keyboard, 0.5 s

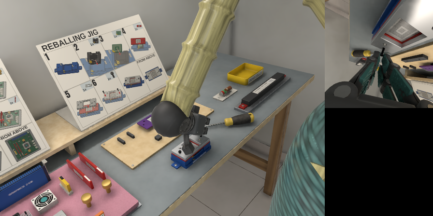R 78 496 680, 40 61 69, -87 1 50, 8. Camera 570, -5 53 85, 100 9 0

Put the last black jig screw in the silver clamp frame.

> a3 f1 s6 x7
